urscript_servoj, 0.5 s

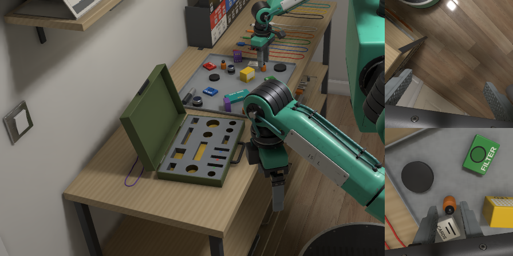R joints 89 91 -112 108 -97 68 -135, 417 -557 47, 0 0 -100, 44 90 0, 34. L joints 110 96 -82 125 105 -115 49, 342 490 344, -1 0 -100, -30 95 0, 110. Torso joints 661. Base. Camera 295 1333 1118, 18 -79 -59, -98 -16 -10
servoj([1.5550, 1.5828, -1.9494, 1.8889, -1.6996, 1.1934, -2.3576]) # right
rq_move(176) # right
servoj([1.9285, 1.6819, -1.4303, 2.1812, 1.8391, -1.9992, 0.8560]) # left
rq_move(0) # left
set_torso([0.661])
set_base([0.000, 0.000, 0.0000])

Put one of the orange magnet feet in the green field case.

servoj([1.5328, 1.5708, -1.9615, 1.8775, -1.7076, 1.1577, -2.3529]) # right
set_base([0.000, 0.000, -0.0002])
